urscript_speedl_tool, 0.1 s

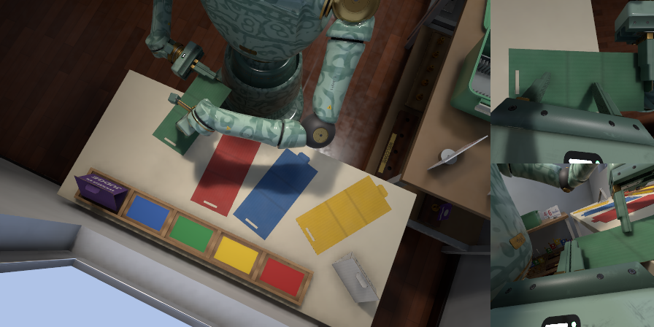R -101 1041 532, 83 -1 -56, -56 12 -82, 0. L -168 1045 398, -34 87 36, 72 0 69, 80. Base. Camera 1062, 0 97 23, 100 0 0

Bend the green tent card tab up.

speedl(in_tool([0.000, 0.000, 0.000, 0.00, 0.00, 0.00]), a=5) # right
rq_move(255) # right
speedl(in_tool([0.000, 0.000, 0.000, 0.00, 0.00, 0.00]), a=5) # left
rq_move(70) # left
set_base([0.000, 0.000, 0.00])
